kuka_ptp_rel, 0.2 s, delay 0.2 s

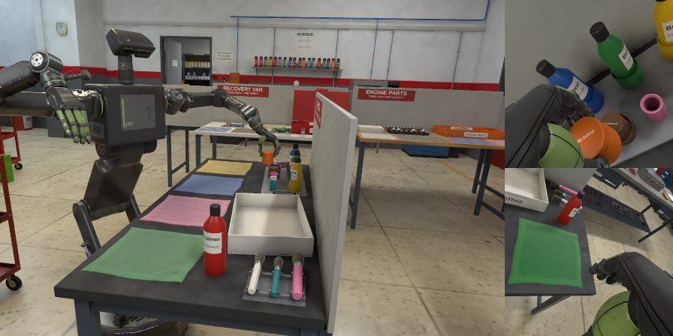R joints 66 95 -37 124 -91 81 -148, 369 -386 304, 0 0 -100, 100 0 0, 96, tips 15 -12 123, 21 106 124, 4 106 125, -13 107 122, -28 104 102. L joints 44 93 -54 113 54 -63 70, 417 502 124, 1 -1 -100, -80 -60 0, 48, tips 15 -15 124, 21 -78 125, 4 -80 125, -12 -74 122, -28 -90 109. Torso joints 442. Base. Camera 1360 -832 481, -59 76 -25, 78 62 4

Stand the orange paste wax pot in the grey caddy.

R: PTP_REL {A1 -0.04, A2 0.05, A3 -0.03, A4 0.02, A5 0.00, A6 -0.08, A7 0.00}
L: PTP_REL {A1 3.25, A2 3.47, A3 -5.94, A4 -3.21, A5 2.63, A6 5.58, A7 -3.43}
L: GRIP(34.0)
